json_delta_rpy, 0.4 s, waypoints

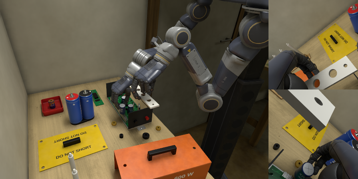R 500 23 102, 1 0 -100, 93 37 0, 15, tips 15 30 124, 24 67 126, 6 54 124, -10 43 56, -22 42 51. L 430 161 242, 0 0 -100, -95 -31 0, 30, tips 15 -23 124, 25 -68 126, 7 -69 125, -10 -43 56, -22 -42 51. Base. Camera 566 731 611, -15 -84 -51, -99 16 3

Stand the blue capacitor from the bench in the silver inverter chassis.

{"right": {"position": {"x": -10.2, "y": -26.3, "z": 17.0}, "rotation": {"roll": 0.0, "pitch": 0.1, "yaw": 0.5}, "grip": 0.00, "thumb": {"thumb_x": 1.9, "thumb_y": 13.1, "thumb_z": -3.9}, "index": {"index_x": -1.9, "index_y": -11.4, "index_z": -3.1}, "middle": {"middle_x": 0.0, "middle_y": -1.0, "middle_z": 0.0}, "ring": {"ring_x": -0.2, "ring_y": -0.3, "ring_z": -0.1}, "little": {"little_x": 0.7, "little_y": -0.2, "little_z": 0.3}}, "left": {"position": {"x": 0.7, "y": 0.5, "z": -0.2}, "grip": 0.16, "thumb": {"thumb_x": 2.0, "thumb_y": -26.0, "thumb_z": -8.0}, "index": {"index_x": -2.6, "index_y": 13.3, "index_z": -3.2}, "middle": {"middle_x": -0.5, "middle_y": 12.4, "middle_z": -4.2}, "ring": {"ring_x": -0.2, "ring_y": 0.2, "ring_z": -0.1}, "little": {"little_x": 0.5, "little_y": 0.4, "little_z": 0.3}}, "base": {"forward": 0.1, "left": 0.0, "turn_left": 0.0}}
